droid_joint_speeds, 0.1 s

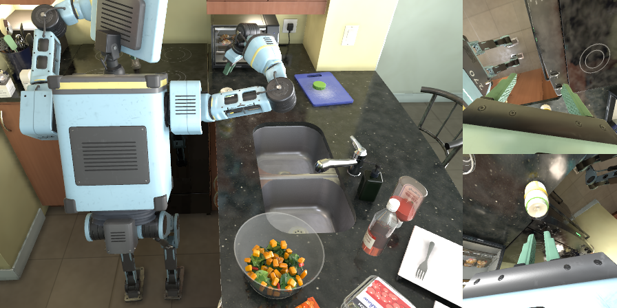R joints 74 108 -19 121 -52 84 153, 345 -406 1138, 27 33 -90, -79 61 -1, 18. L joints 159 5 -93 82 -49 96 140, 399 -42 1200, 0 -1 -100, 88 -47 1, 90. Torso joints 403. Camera -1005 -331 1865, 75 -6 -66, -5 -100 2

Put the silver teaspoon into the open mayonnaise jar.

[-0.40, 0.00, 0.71, -0.29, 0.16, 0.32, 0.05, 0.83, 0.00, 0.00, 0.00, 0.00, 0.00, 0.00, 0.00, 0.18, 0.000]
